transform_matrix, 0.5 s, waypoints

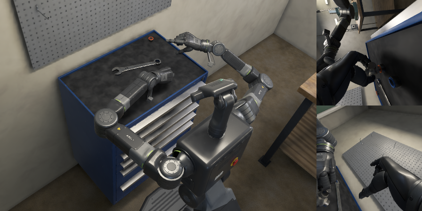R 509 -260 205, 71 48 -52, 24 52 82, 68, tips 15 -9 124, 15 103 125, 6 44 74, -10 40 66, -22 39 59. L 494 -200 53, 65 -51 -56, 61 79 0, 27, tips 15 -25 124, 24 -67 125, 6 -67 125, -10 -43 56, -22 -42 51. Base. Camera -267 703 1248, 41 -48 -78, -68 -73 10
right matrix: -0.661 0.245 0.709 0.509 0.707 0.521 0.479 -0.260 -0.252 0.818 -0.517 0.205; gripper: 0.068; thumb: 0.015 -0.009 0.124; index: 0.015 0.103 0.125; middle: 0.006 0.044 0.074; ring: -0.010 0.040 0.066; little: -0.022 0.039 0.059
left matrix: -0.444 0.614 0.653 0.494 0.343 0.789 -0.509 -0.200 -0.828 -0.003 -0.561 0.053; gripper: 0.027; thumb: 0.015 -0.025 0.124; index: 0.024 -0.067 0.125; middle: 0.006 -0.067 0.125; ring: -0.010 -0.043 0.056; little: -0.022 -0.042 0.051
base: 0.000 0.000 0.000

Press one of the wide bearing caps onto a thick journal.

right matrix: -0.661 0.245 0.709 0.509 0.707 0.520 0.479 -0.260 -0.252 0.818 -0.517 0.206; gripper: 0.067; little: -0.021 0.039 0.059
left matrix: -0.444 0.614 0.653 0.493 0.343 0.789 -0.509 -0.199 -0.828 -0.002 -0.561 0.032; gripper: 0.010; thumb: 0.019 -0.066 0.106; index: 0.021 -0.044 0.117; middle: 0.005 -0.048 0.116; little: -0.021 -0.041 0.052
